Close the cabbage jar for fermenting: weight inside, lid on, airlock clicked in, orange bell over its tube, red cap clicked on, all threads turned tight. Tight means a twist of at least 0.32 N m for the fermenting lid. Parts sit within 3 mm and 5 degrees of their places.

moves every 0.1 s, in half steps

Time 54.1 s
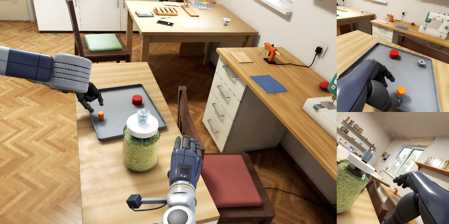C539 R524643372508568573508427568096t515488623i521606624m504606625r487607622l472604602e458646278 L452663451561571464449500414021t515479625i515428626m506457574r490460566l479461560e450597397

L498498499
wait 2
L503504497
L506508494
L512514491
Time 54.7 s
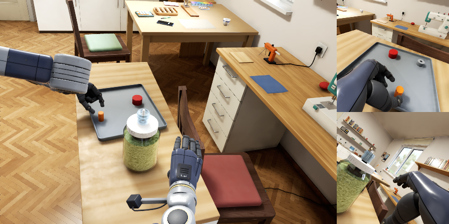C539 R524643372508568573508427568096t515488623i521606624m504606625r487607622l472604602e458646278 L453664450561571464449500414021t515479625i515428626m506457574r490460566l479461560e450597396

L514520490e501496492
L512518491e501496490
L508510494
L503504497
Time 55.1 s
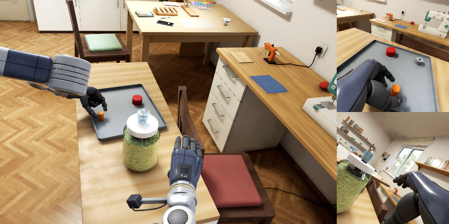C539 R525643372508568573508427568096t515488623i521606624m504606625r487607622l472604602e458646278 L456667449561571464449500414021t515479625i515428626m506457574r490460566l479461560e450596394

hold
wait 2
Lt500493500i500506500
hold
Lt500493499i500507499
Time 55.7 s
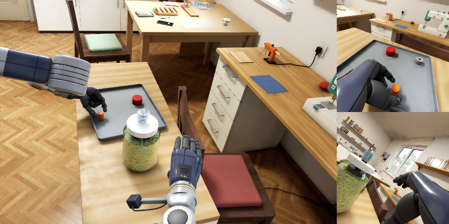C539 R524643372508568573508427568096t515488623i521606624m504606625r487607622l472604602e458646278 L456668448561571464449500414015t515474625i515432626m506457574r490460566l479461560e450597394

Lt500494499i500507499
Lt500495500i500506500
hold
Lt500499499i500501499
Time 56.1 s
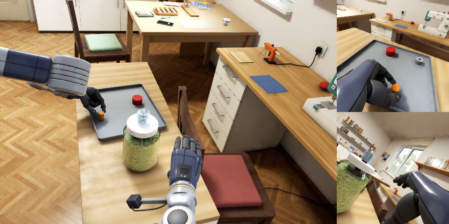C539 R524643372508568573508427568096t515488623i521606624m504606625r487607622l472604602e458646278 L456668448561571464449500414008t515470625i515437626m506457574r490460566l479461560e450597394

Lt500495498i501505498m500500498r500500499l500499498
Lt501490496i502509496m500500497r500500497l501500497
Lt501489497
Lt501489497i501510497m500500497r500500497l501499497e498514487
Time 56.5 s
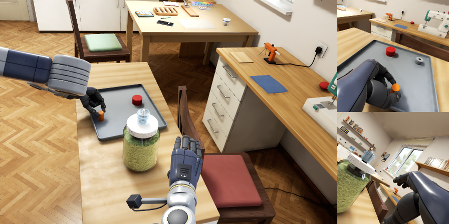C539 R524643372508568573508427568096t515488623i521606624m504606625r487607622l472604602e458646278 L456668448561571464449500414006t515469624i516438624m506456572r490460564l479461557e450597394

Lm500500497r500500497l501499497e493540466
Lm500500497e485562452
Lm500500497r500500497l500500498e480566448
Le474568453
